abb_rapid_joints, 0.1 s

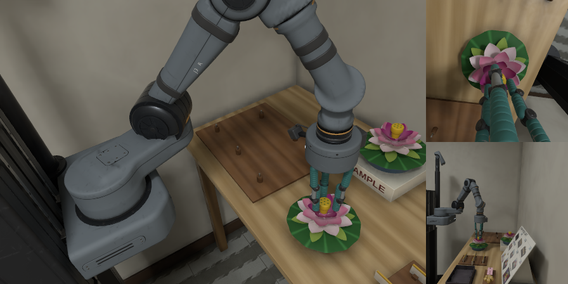R joints -17 55 33 117 -9 35 -13, 472 -155 111, 0 1 -100, -56 -83 0, 34. Torso joints 750. Base. Camera 107 -494 699, 27 73 -62, 88 -45 -15
MoveAbsJ [-17.1,54.8,32.7,117.1,-8.6,35.5,-12.8], vmax, fine, tool0;
g_MoveTo 34.4;
Set_torso [750.5];
Set_base [0.0,0.0,0.0];

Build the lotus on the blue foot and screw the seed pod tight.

MoveAbsJ [-13.8,50.4,32.0,119.1,-8.7,34.1,-38.9], vmax, fine, tool0;
